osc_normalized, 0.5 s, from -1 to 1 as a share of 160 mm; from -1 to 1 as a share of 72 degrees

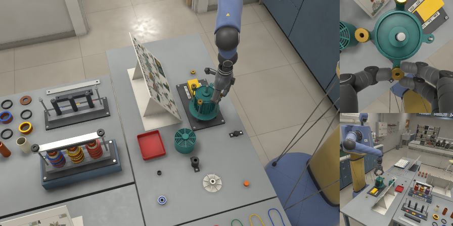R 583 -297 189, -2 -2 -100, -71 -70 2, 12, tips 0 -19 158, 15 16 160, -15 16 160. Base. Camera 1033 484 1357, -15 -54 -83, -96 27 0

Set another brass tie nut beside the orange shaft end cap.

[0.006, 0.005, 0.034, 0.000, 0.000, 0.000, 1.00, 0.000, 0.000, 0.000, 0.000, -0.007, -0.003, 0.000, 0.000, 0.000, 0.000, 0.000, 0.000]
